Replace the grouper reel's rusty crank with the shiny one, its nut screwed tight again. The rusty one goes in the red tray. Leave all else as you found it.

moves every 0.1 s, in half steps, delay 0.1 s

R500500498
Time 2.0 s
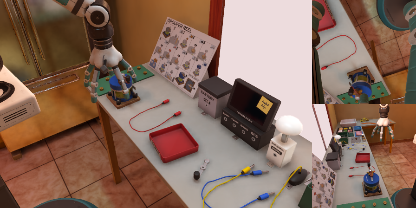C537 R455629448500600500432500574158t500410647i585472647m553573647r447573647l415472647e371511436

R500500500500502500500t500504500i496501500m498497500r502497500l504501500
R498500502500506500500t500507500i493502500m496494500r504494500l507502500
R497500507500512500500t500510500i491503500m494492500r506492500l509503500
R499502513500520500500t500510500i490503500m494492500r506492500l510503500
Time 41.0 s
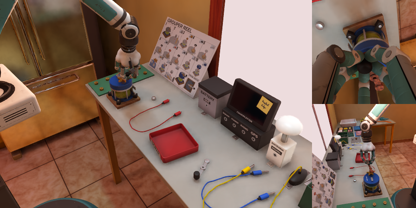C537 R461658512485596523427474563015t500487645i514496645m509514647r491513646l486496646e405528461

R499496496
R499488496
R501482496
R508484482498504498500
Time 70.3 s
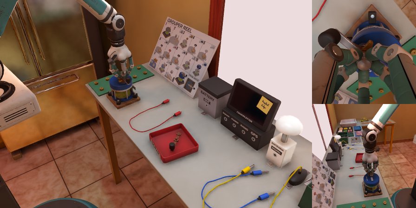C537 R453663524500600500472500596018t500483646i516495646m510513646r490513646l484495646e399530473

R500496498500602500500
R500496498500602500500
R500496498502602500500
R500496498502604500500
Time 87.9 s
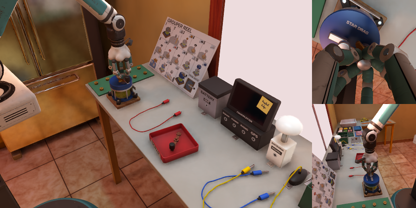C537 R453664524500600500510500400018t500484646i513490646m515507646r497517646l483502646e399531473

Rt500518489i481520483m472487482r504470482l531492482
Ri482521484m472488482r503470482l531491482
Ri483522484m471489482r502469482l531491481
Rt501518489i484523484m471489482r501468482
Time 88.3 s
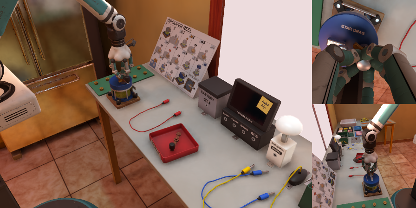C537 R453664524500600500497500400017t500484646i511489645m514508646r497517646l483499647e400531473

R497496497500524500500t501518489i484524484m471489482
R497496497500556500500t501518489i485525484m471489482r500467481l532494480
R497496497500574500500
R495496497500578500500t501517489i484520485m471490483r498466481l532502478
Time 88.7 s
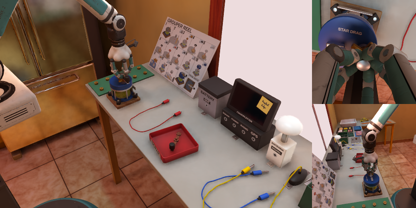C537 R454664524500600500485500401016t500484646i512491645m513508646r497517646l482497647e400531473

R488496501500556500500i479502486m484483484r510475483l517522485
R487496505500526500500i482501487
hold
R487496507r506478485
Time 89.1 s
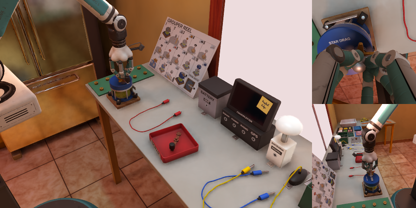C537 R455664523500600500442500418010t500486645i509502642m505509644r500515644l493484643e400531473

Rt500515491i484502489m488484487r508482487l518518486
R487496507500496500500t500507496i492501495m494493495r502491495l508507495
R487496507500492500500t500499500i500501500m499500500r499500500l500501500
Ri501500500m500501500r499500500l499500500
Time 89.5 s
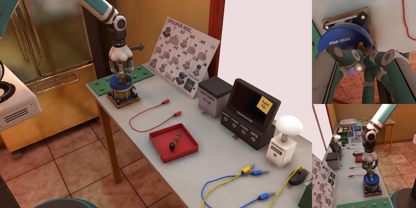C537 R455664523500600500441500419011t500486645i509501643m507508644r501515644l493484643e400530473

Rr498500500
Rt500501499i499498499m499500499r498500500l500502499
Rt500500499i499498498m497501498r496500500l500501499
Rt500496499i505495498m498505498r492503500l495502499
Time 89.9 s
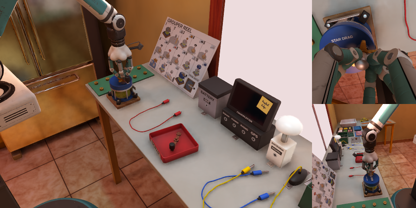C537 R454663524501600500444500417018t500482646i514502645m511511646r501518644l488482645e399530473

Rt500494500i510493500m499509499r490506501l492504500
Ri512492502m500510500r489506502l493504501
Ri509492503m502509501r489501503l493508502
Ri503496503m503503502r494498502
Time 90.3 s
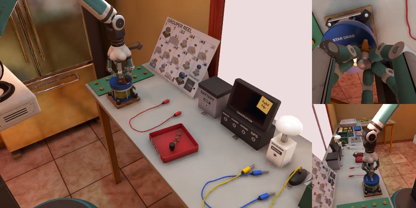C537 R453663524500600500444500417029t500477646i522496644m510518645r492522645l482485645e399530474

R499494496500488500500i499498501m502499501r497497501l497506501
R499486496500472500500t500499501i498500501
R500484498500446500500l499501500
R500486498500418500500
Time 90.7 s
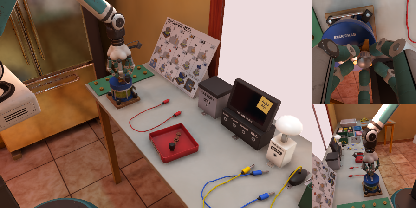C537 R453662524500600500453500412033t500476646i525492646m513521646r485520647l477492646e399530473

R500492498500402500500i499500500m501500500
R500496498500398500500i499500500
R502502498500396500500
R502508498500396500500
